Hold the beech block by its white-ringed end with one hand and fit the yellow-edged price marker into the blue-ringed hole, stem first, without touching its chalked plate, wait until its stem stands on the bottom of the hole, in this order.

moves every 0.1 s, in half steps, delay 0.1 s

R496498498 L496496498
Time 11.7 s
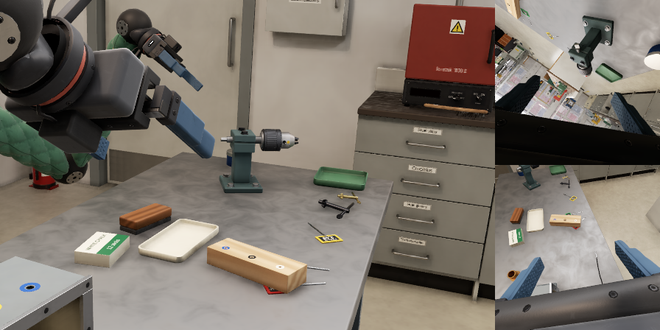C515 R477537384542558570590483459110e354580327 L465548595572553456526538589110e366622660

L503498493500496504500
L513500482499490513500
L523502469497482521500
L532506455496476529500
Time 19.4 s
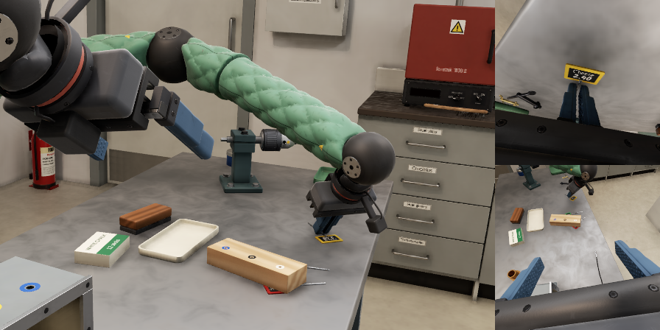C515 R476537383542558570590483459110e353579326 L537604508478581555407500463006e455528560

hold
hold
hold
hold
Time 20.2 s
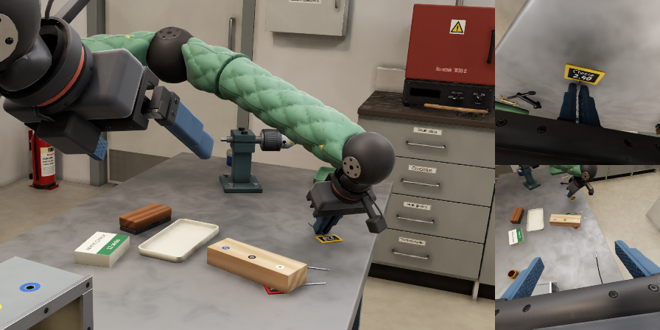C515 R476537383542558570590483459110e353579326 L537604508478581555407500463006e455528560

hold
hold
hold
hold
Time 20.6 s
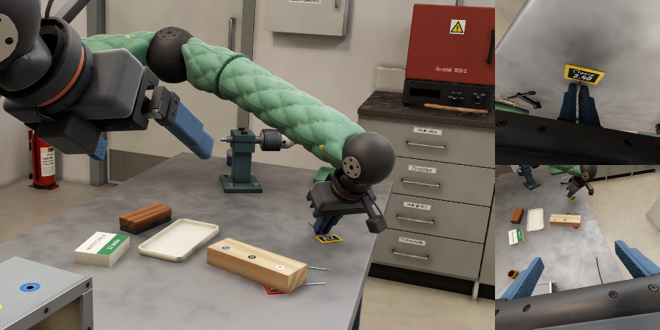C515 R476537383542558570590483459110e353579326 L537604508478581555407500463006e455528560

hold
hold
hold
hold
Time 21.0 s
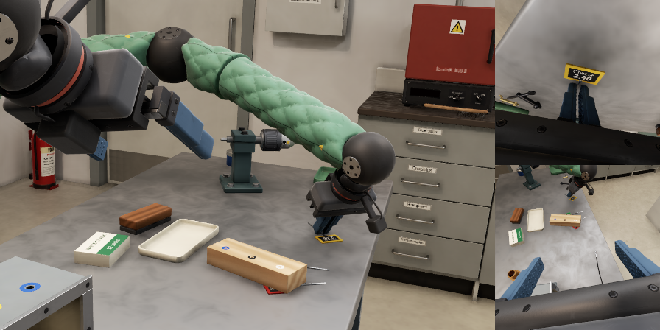C515 R476537383542558570590483459110e353579326 L537604508478581555407500463006e455528560

hold
hold
hold
hold
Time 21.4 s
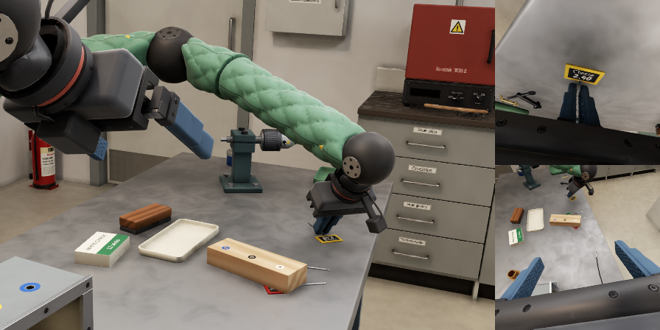C515 R476537383542558570590483459110e353579326 L537604508478581555407500463006e455528560

hold
hold
L498506504498500499497
hold
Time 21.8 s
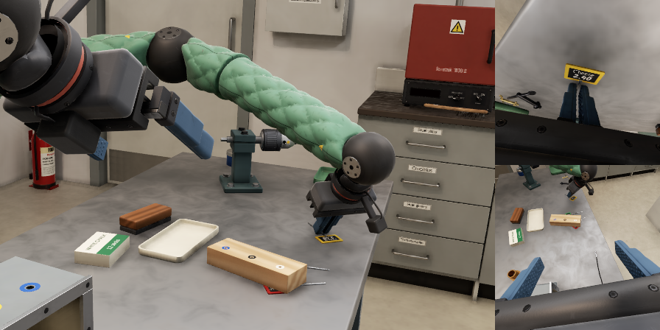C515 R476537383542558570590483459110e353579326 L537604508478581555407500463006e455528560

hold
L498506504500500500500
L498496504
L497480503
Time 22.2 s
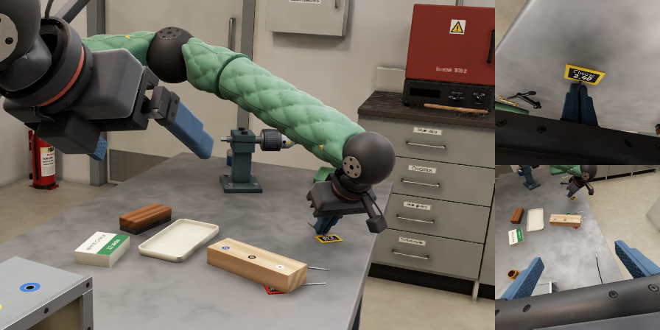C515 R476537383542558570590483459110e353579326 L537604508478581555407500463002e455528560

L493454501
L486430496
L481422489
L480430486
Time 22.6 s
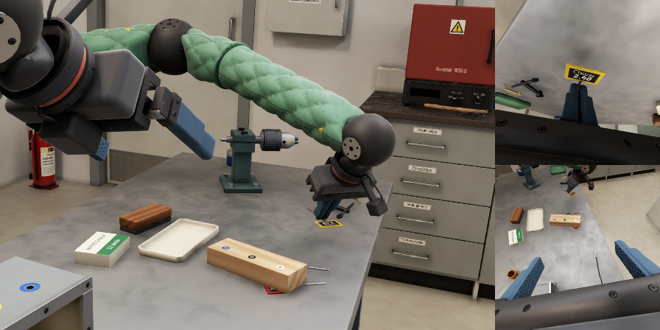C515 R477537383542558570590483459110e353579326 L536597508478581555407500463002e454524562

L484452491
L491480496
hold
hold
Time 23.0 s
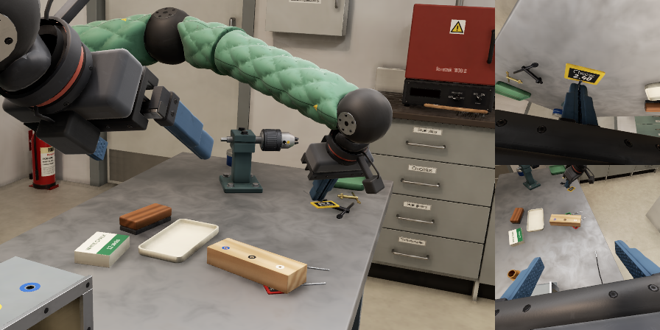C515 R476537383542558570590483459110e353579326 L533587505478581555407500463002e453518562

hold
hold
L498496504
L496494505
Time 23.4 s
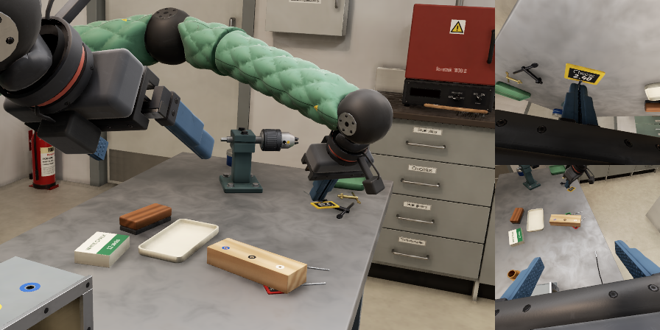C515 R476537383542558570590483459110e353579326 L533587505478581555407500463002e453518562

hold
L497496505
hold
hold
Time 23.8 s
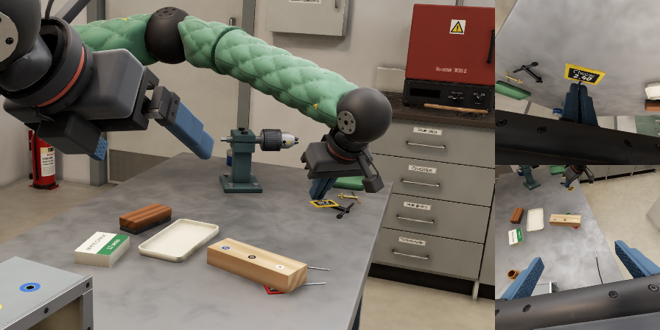C515 R476537383542558570590483459110e353579326 L533586506478581555407500463002e453518563

hold
Re501490498
Re488464483
Re480452477
Re481452480
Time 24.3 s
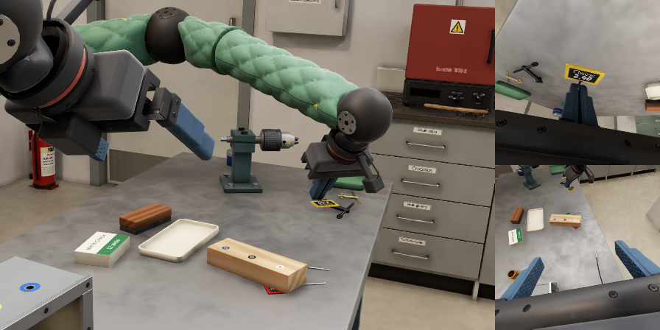C515 R477537384542558570590483460110e351575324 L533586506478581555407500463002e453518563

Re486448483
Re485448484
Re486450487
Re487452490
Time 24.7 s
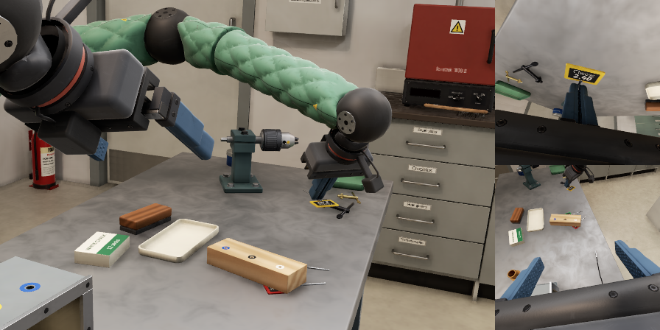C515 R477537384542558570590483460110e344564318 L533586506478581555407500463002e453518563

Re493450492
R498496504e492450494 Le505516474
Re497454497
Re496450498 Le505510474
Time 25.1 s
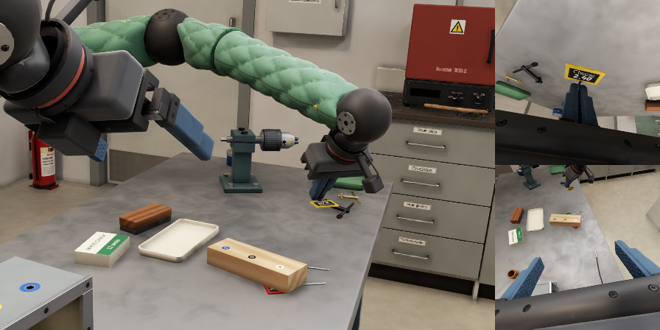C515 R476538383542558570590483459110e339552315 L533587506478581555407500463002e453519563

Re494454499 L497502503
Re499454502
Re503458503
Re500452504
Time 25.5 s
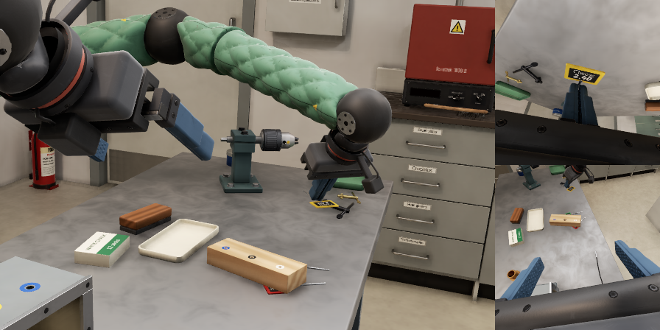C515 R477537384542558570590483459110e335541314 L533587506478581555407500463002e453518563

Re504456506
Re503454508
Re507454510
Re504454511
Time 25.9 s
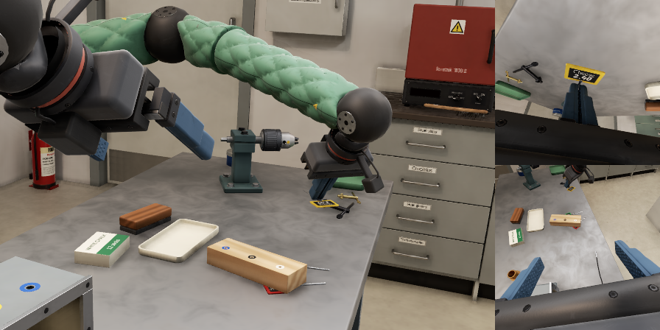C515 R477537384542558570590483459110e332530314 L533586506478581555407500463002e453518563

Re508456512
hold
hold
hold
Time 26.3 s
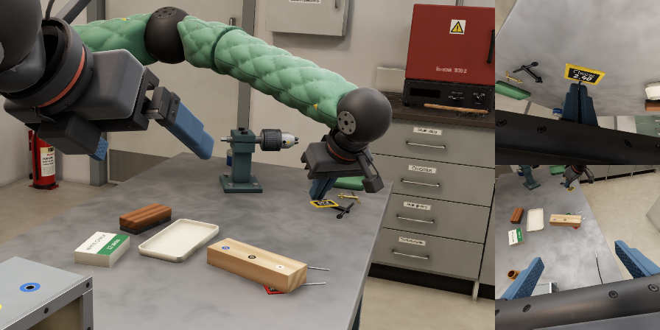C515 R476537384542558570590483459110e330520315 L533586506478581555407500463002e453518563

hold
hold
R504498515496494500500 L496486500491500500500
R512500527489488499500e550492521 L491474496478502499500e498490504
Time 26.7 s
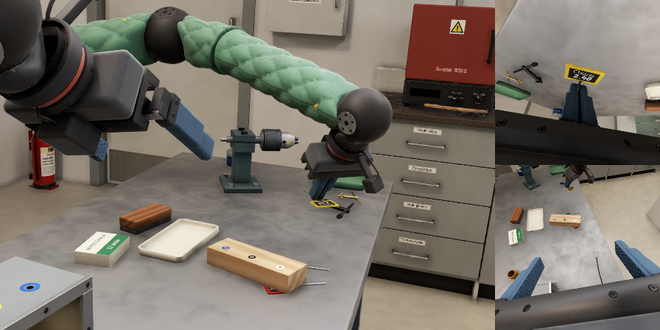C515 R477537383542558570590483459110e330521315 L533586506478581555407500463002e453518563

R520504542484480501500e571486533 L482466487468504498500e492474523
R526506554481474502500e586486542 L470464475459504499500e490482540
R534516564479470502500e601490553 L460470468454504499500
R543524573479470502500e610496562 L455478464453504496500
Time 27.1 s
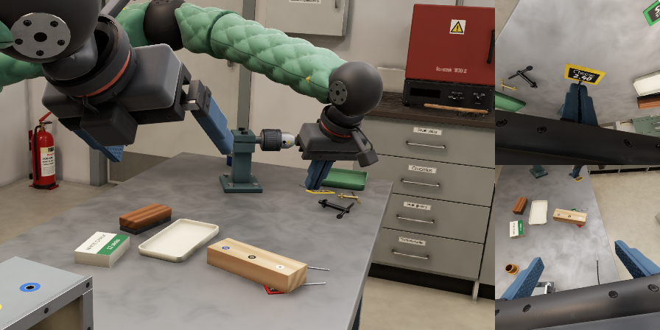C515 R481539391532565569595481474110e341517320 L529580502480591537406493466002e450512572

R548528577481468502500e615498571 L452482460453506496500
R548530577484468501500e612500576 L451486458454506494500
R545532574484468501500 L449490457454506494500
R545536574486468502500 L448492456452506493500
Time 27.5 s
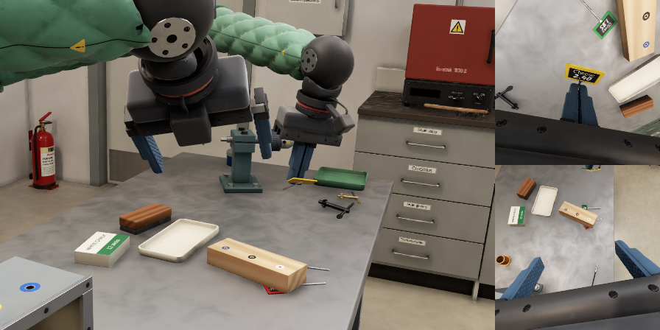C515 R491545406515574565598480500110e361514333 L520577493484599506405486473002e447512589

R545538569486470502500 L449496459453506492500
R545544569488468503462e606520600 L448496456453506492500
R542542566488468503500e602524604 L449498457456506491500
R542548566489466504500e602532613 L448500454454504490500
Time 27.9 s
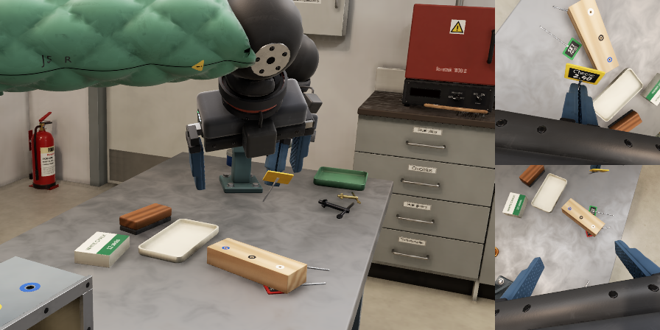C515 R501554422499581559595483525110e380516349 L509576484490596474403485483002e444519605

R541550563489466504500e597536620 L448500456455504488500
R537552563491466505500e595542628 L449504457456504486500
R533554562493466506500e589546636 L455504459454504485508
R531556561493466506500 L460504464454504485500
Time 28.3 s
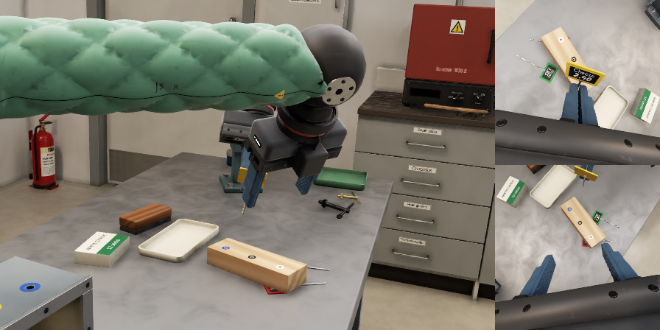C515 R509564434484584551588489546072e398521371 L501577477496586449401489489002e440528617

R524550553493466506500 L471506473462502487500
R514546546495468506500 L477508478470502488500
R503540537497472507500 L483508484476502491500
R494534528497476507500 L489508490484500492500
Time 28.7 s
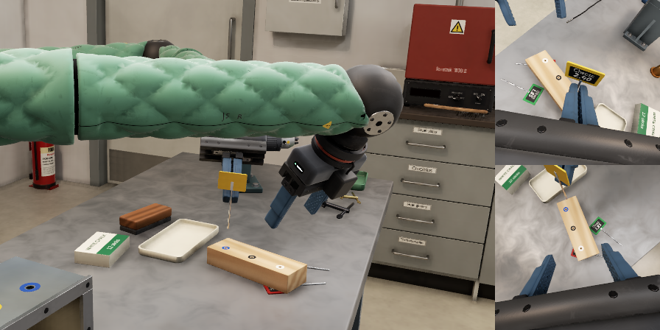C515 R517577448466585540571496570072e411529395 L493579470502565424400497494002e436539625

R486526520497482505500 L494502495491500496500
R485516513499486502500
R489506504
R492500503500498500500 L496498498
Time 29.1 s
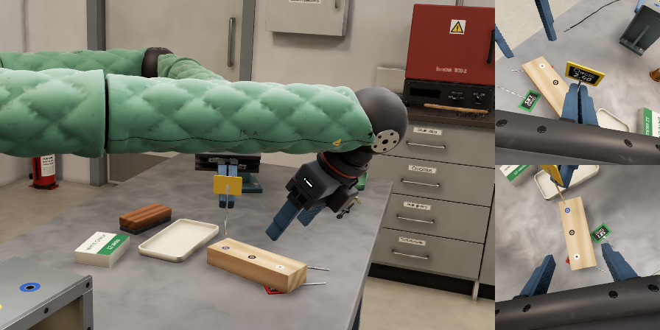C515 R516583453457584533561500580072e414533405 L492580469504559419400500495002e435543627

hold
hold
R496498498
L496496498
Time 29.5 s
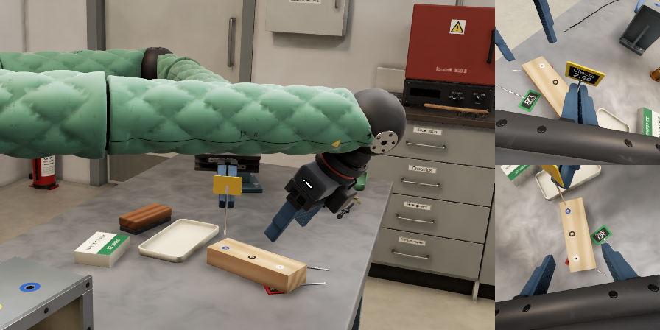C515 R515583454456584533560500580072e414534406 L492580469504559419400500495002e435543627

L497496497
L496496494
hold
L495498496
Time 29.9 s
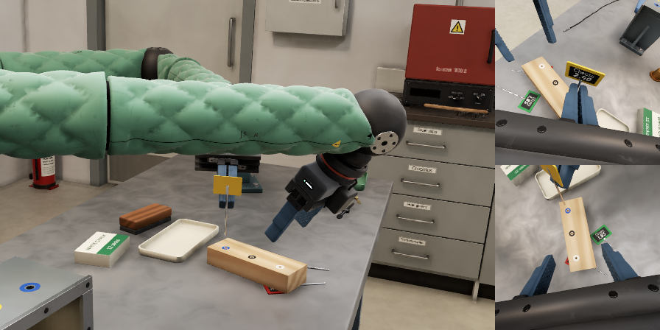C515 R515583453456584533560500580072e414534406 L492580468504559419400500495002e436543627

hold
L496496498
R494500499
R494512499 L498498499
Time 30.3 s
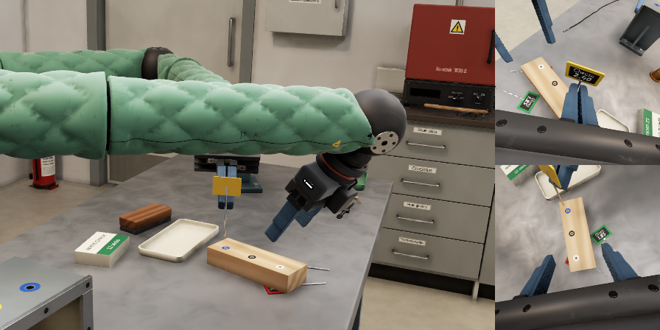C515 R515583453456584533560500580072e414534406 L492580468504559419400500495002e436543627

R495530497 L498504499
R495550497e514542537 L498508499
R495560497500502500500e513544535 L500510500
R494558499 L500508500
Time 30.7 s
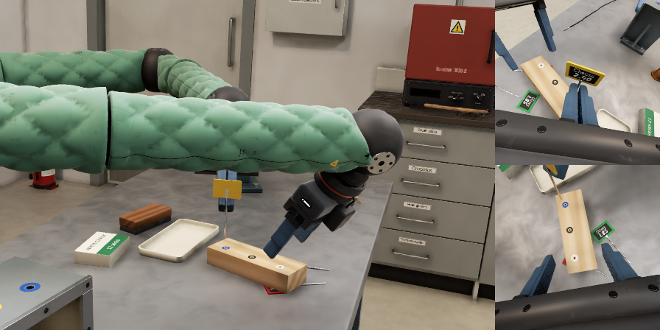C515 R515592453456584533560500580072e415537405 L492582468504559419400500495002e436544627

R494548499 L498506499
R494536499 L498504499
R496524498 L498502499
R496512498
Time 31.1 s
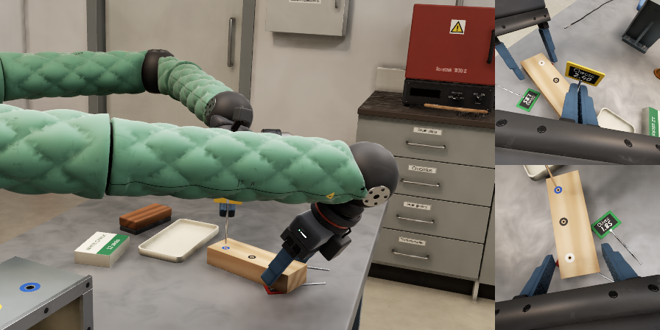C515 R515601453456584533561500580072e415542405 L493584468504559419400500495002e436544627

hold
L496496498
R495496497500500500460
R495496497500500500460
R496498500500500500460
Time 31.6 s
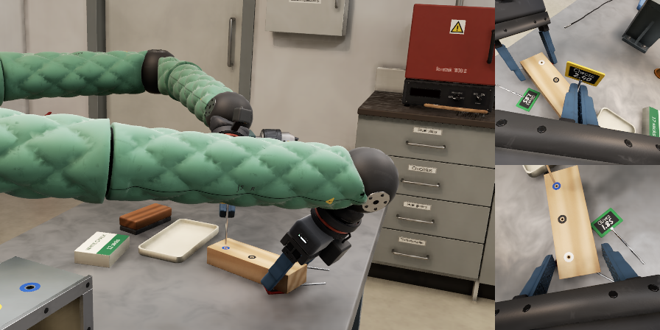C515 R515603453456584533561500580072e415543405 L493584468504559419400500495002e436544627

R496498500500500500460
R494498499500500500460
R494498499500502500490
R495498497500502500490
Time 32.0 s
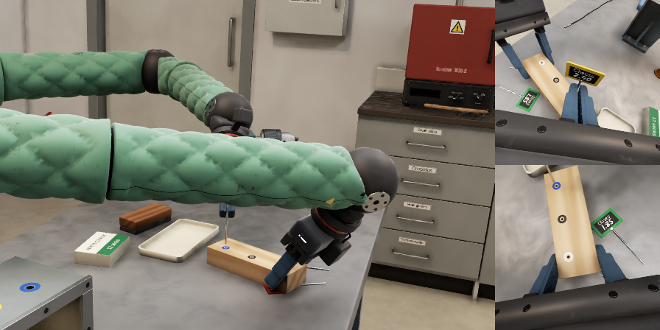C515 R515603453456584533561500580054e415544405 L493584468504559419400500495002e436544627

R495500497501500498490
hold
hold
hold
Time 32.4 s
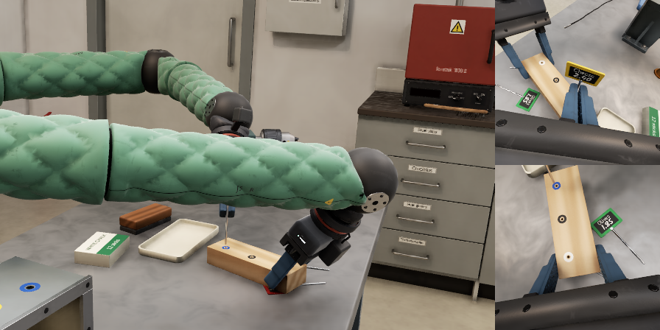C515 R515603453457584534561500579054e415544404 L493584468504559419400500495002e436544627

R496502500
hold
hold
hold
